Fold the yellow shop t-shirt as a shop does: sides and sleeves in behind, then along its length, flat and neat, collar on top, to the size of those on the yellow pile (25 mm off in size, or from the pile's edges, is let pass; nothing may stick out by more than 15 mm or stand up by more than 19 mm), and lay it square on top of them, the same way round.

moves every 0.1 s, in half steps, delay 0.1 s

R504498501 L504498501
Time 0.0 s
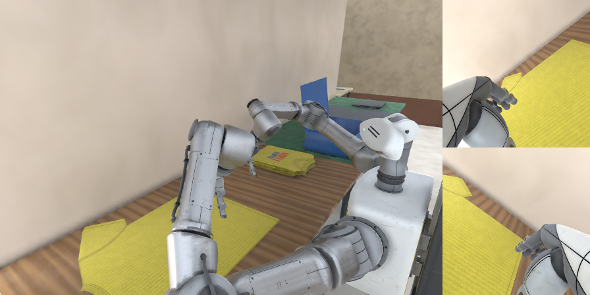C522 R517626507500600500423500564104t509490633i525612635m507613635r489613631e598584553 L490610421500600500577500436104t509510633i525388635m507387635r489387631e491601331

R511496506500502500500
R520494515500504500500
R536490528500506500500
R553486540500510500500
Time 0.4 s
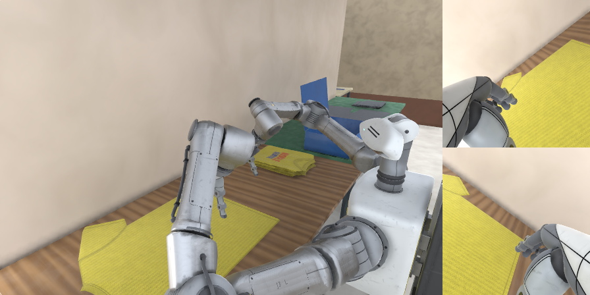C522 R520625509500600500424500565104t509490633i525612635m507613635r489613631e600583553 L490610421500600500577500436104t509510633i525388635m507387635r489387631e491601331

R563484550500514500500
R567482554500514500500
R569482555500514500500
R571482555500514500500
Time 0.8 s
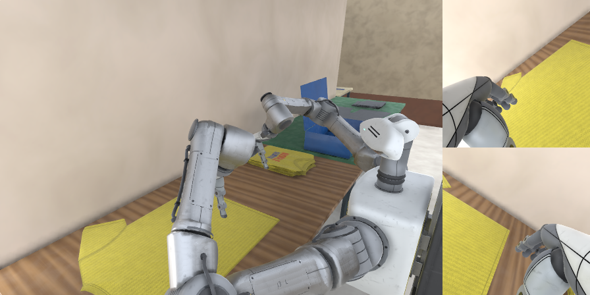C522 R533622519500600500431500572104t509490633i525612635m507613635r489613631e613582559 L490610422500600500577500436104t509510633i525388635m507387635r489387631e491601331

R569482553500514498500
R569482553500514498500
R569482555500514498500
R569482555500514500500
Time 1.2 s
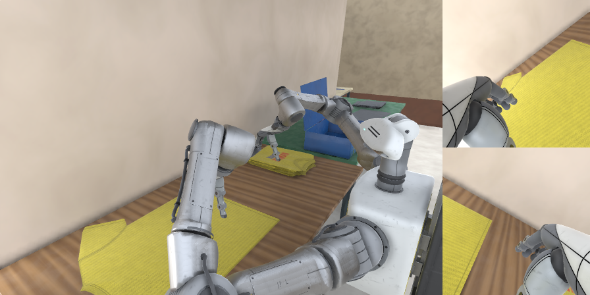C522 R547618531500600500439500579104t509490633i525612635m507613635r489613631e630582563 L490610421500600500577500436104t509510633i525388635m507387635r489387631e491601331

R569482555500514500500
R569482555500516498500
R569482555500516498500
R569482553500514500500
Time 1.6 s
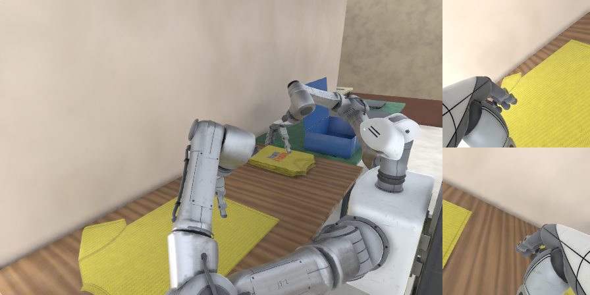C522 R562615543500600500448500585104t509490633i525612635m507613635r489613631e647582564 L490610422500600500577500436104t509510633i525388635m507387635r489387631e491601331

R569484553500514500500
R569484553502514498500 L502498498
R567482554502514498500
R567482554500514500500
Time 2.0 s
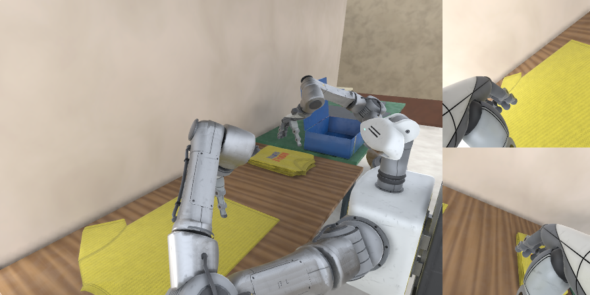C522 R576611555500600500457500590104t509490633i525612635m507613635r489613631e665583562 L490610422500600500577500436104t509510633i525388635m507387635r489387631e491601331

R569482553500514500500
R569482553500516500500
R569482553500516498500
R567482554502514498500
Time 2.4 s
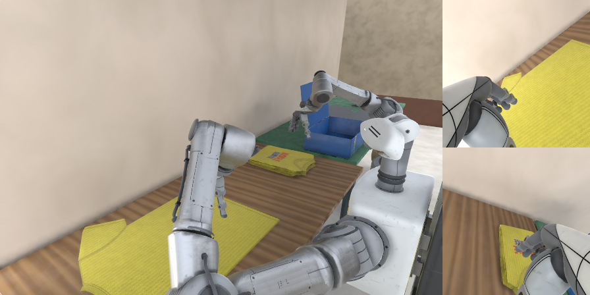C522 R591608567500600499467500595104t509490633i525612635m507613635r489613631e680584557 L490610422500600500577500436104t509510633i525388635m507387635r489387631e491601331

R567482552502514500500
R567482552500514500500
R569482553500514500500
R569482553502514500500
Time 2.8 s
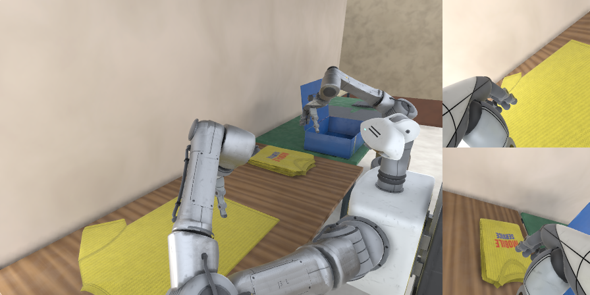C522 R603605577500600499476500597104t509490633i525612635m507613635r489613631e691585551 L490610422500600500577500436104t509510633i525388635m507387635r489387631e491601331

R567482552502514498500
R567482552500516498500
R565484550500514500500
R564484548502514500500
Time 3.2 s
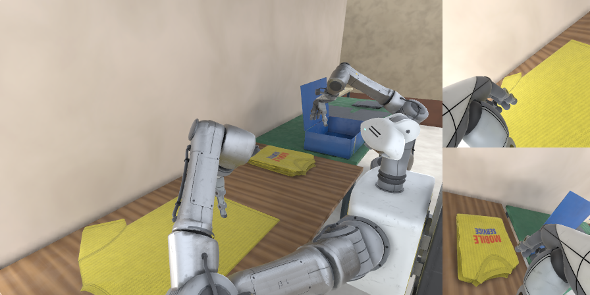C522 R620601590500600499488501599104t509490633i525612635m507613635r489613631e699585546 L490610422500600500577500436104t509510633i525388635m507387635r489387631e491601331

R553486540502512500500
R538488528502508498500
R522492515
R507496505500502500500
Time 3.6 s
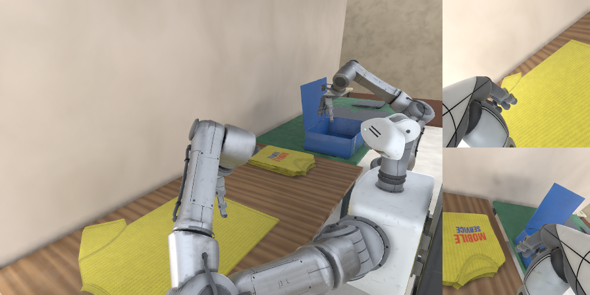C522 R630598599500600500495500600104t509490633i525612635m507613635r489613631e703585542 L490610422500600500577500436104t509510633i525388635m507387635r489387631e491601331

hold
hold
hold
R503498496
R499500494t500502501i500498501m500498500r500498500 L501500496t500498501i500502501m500502500r500502500
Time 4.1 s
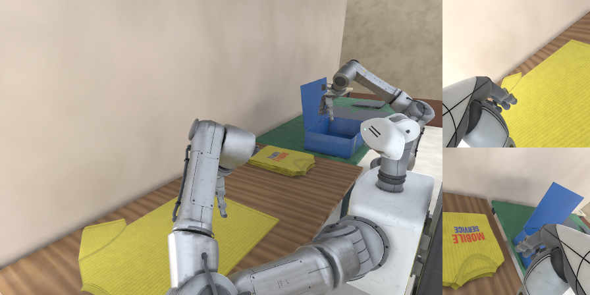C522 R630598599500600500496500600104t509490633i525612635m507613635r489613631e703585542 L490610422500600500577500436104t509510633i525388635m507387635r489387631e491601331

R490504486502498500500t501505501i500495501m500494500r500495500 L501504492t501495501i500506501m500506500r500506500
R477508476502494500500t501508500i500492500m500491500r500491500 L502512486t501492500i500508500m500509500r500509500
R463516460500490500500t502510500i500492499m500490500r500490500 L501520478t502490500i500508499m500510500r500510500
R453522448500486500500t502510500m500490500r500489500 L502526472t502490500m500510500r500510500
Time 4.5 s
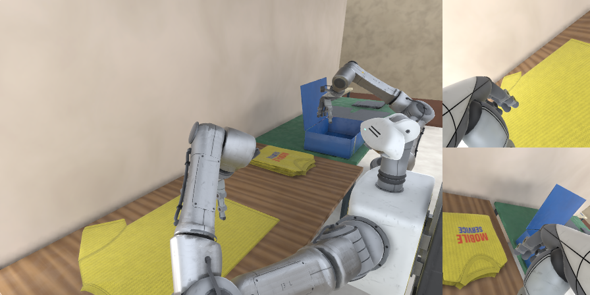C522 R627600596500600501493499600091t510497634i525604637m506605635r489606631e703585542 L490612420500600500577500436091t510503634i525397637m506395635r489395631e493601329

R448526442500486500500t502510500i500495499m500489500r500490500 L502530470t502490500i500505499m500511500r500510500
R444530439498486500500t502510500i500493500m500489500r500489500 L502532470t502490500i500507500m500511500r500511500
R444532441498484500500t502511500i500490500m500489500r500489500 L502534470t502489500i500510500m500511500r500511500
R444534443500484500500t502511500i500489500m500489500r500489500 L500534470t502489500i500511500m500511500r500511500
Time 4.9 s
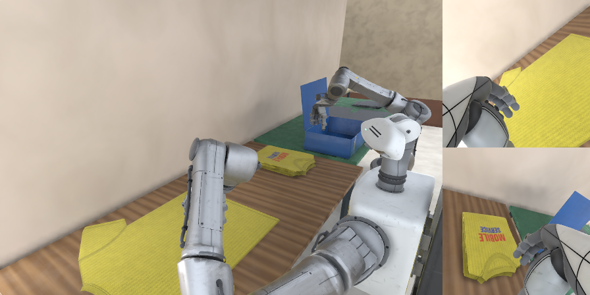C522 R615606583500600500482500598067t512510634i525595635m506592635r489592631e701585544 L490618414500600500577500436067t512490634i525405635m506409635r489408631e498605321

R446534441500484502500t502510500i500489500m500489500r500489500 L502534470t502490500i500511500m500511500r500511500
R446536439500484502500t501508500i500489500m500495500r500495500 L504534472t501492500i500511500m500505500r500505500e508550485
R450536442498484500500t500502500i500495500m500496500r500496500e468498522 L504534474t500498500i500505500m500504500r500504500e517536478
R450538442498484500500t500502500i500496500e464496523 L504534476t500498500i500504500e517538480
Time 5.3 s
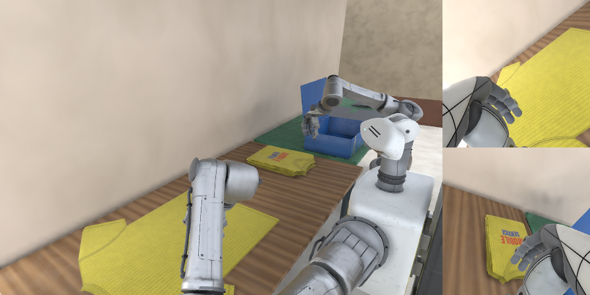C522 R603614571500600501471499596043t514522634i525581635m506581635r489581631e696586549 L490626408500600501577500436043t514478634i525419635m506420635r489419631e498619319

R450538442500486502500t500503500m500498500 L504534476t500497500m500503500e519536483
R450540444500486502500t501514498i500492499m500495499 L505534479t501485498i500508499m500505499e522534477
R452540444498484500500t500499500i501500500m500499500 L505534479t500501500i501500500m500501500e523534479
R452540444498484500500t499497500i500501500m500501500 L505534481t499503500i500499500m500498500e526530476
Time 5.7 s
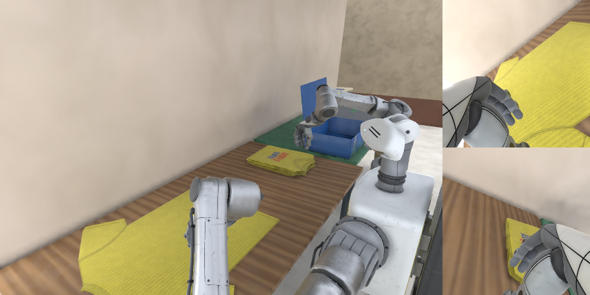C522 R593622560500600501462499592036t515526634i525578635m506578635r489579631e688586554 L491633404500600500577500436035t515474634i525422635m506423635r489421631e503628314

R452542444500484502500 L507536481e528528476
R454542445500484502500 L507536483e525532480
R456542445500486500500 L506536485e520540489
R456544445500486500500 L508536487e520540491
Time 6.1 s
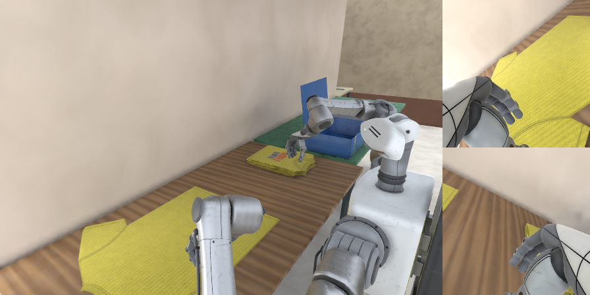C522 R581632547500600501450500586039t514523634i525579635m506579635r489579631e675587560 L492642400500600500577500436039t514477634i525421635m506421635r489421631e508635310

R453546447500484500500 L508536487e527526484
R456546445498484500500 L510536487e534514477
R458546445498484502500 L510536489e532518478
R457544447500486502500 L510536489e526532490
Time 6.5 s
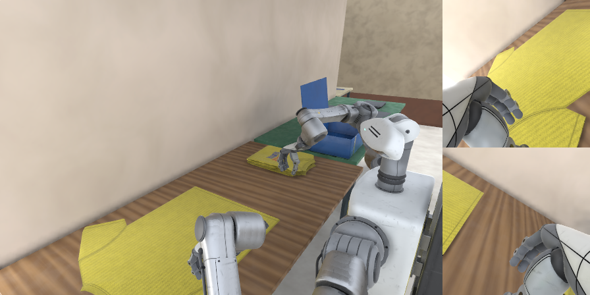C522 R571643535501600500440500580039t514523634i525579635m506579635r489579631e659589565 L493650397500600500577500436040t514477634i525421635m506421635r489421631e514641306

R457546447500486502500 L509538491
R459548447500486500500 L507540491
R461552448500488500500 L507538491
R461552448500490500500 L509538491
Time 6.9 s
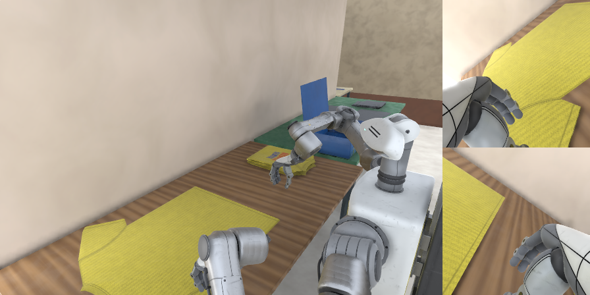C522 R562652525500600500433500574039t514523634i525579635m506579635r489579631e641594568 L494658395500600500577500436040t514477634i525421635m506421635r489421631e520649304

R463554448500488502500e416532493 L509540493
R463556448500488502500e419532490 L509540493
R467554451500490502500 L509536493
R470550457500490500500 L507534495
